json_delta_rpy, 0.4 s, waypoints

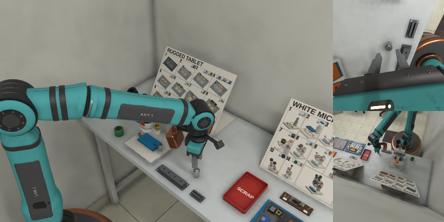R 584 -218 88, 0 0 -100, -90 -44 0, 40. Base. Camera 28 -745 934, 49 61 -62, 77 -64 -3

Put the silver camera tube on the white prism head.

{"arm": {"position": {"x": 0.3, "y": -1.0, "z": -39.1}}, "base": {"forward": 0.1, "left": 0.1, "turn_left": 0.0}}
